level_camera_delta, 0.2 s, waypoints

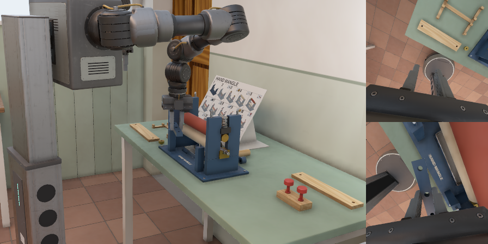R -13 425 1452, 0 100 1, 98 0 19, 24. L -275 263 1857, 0 100 0, 66 0 -76, 35. Base. Camera 582, 1 27 96, 100 -3 0

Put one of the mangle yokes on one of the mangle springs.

R575408464499565500487 L501501500 B500500500
